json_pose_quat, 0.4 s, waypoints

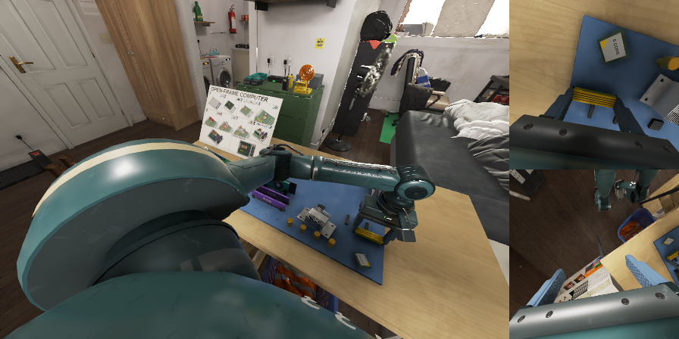R 329 -268 295, 1 1 -100, 0 100 1, 110. L 502 108 33, 0 0 -100, -46 89 0, 71. Base. Head 57 40. Camera 76 71 497, 42 64 -64, 84 -54 0
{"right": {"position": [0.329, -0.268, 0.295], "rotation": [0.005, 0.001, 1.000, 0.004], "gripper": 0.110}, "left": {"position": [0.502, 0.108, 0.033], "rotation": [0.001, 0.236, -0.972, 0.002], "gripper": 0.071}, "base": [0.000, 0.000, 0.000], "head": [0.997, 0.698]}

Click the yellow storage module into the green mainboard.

{"left": {"position": [0.471, 0.161, 0.083], "rotation": [0.002, 0.229, -0.973, -0.001], "gripper": 0.061}}
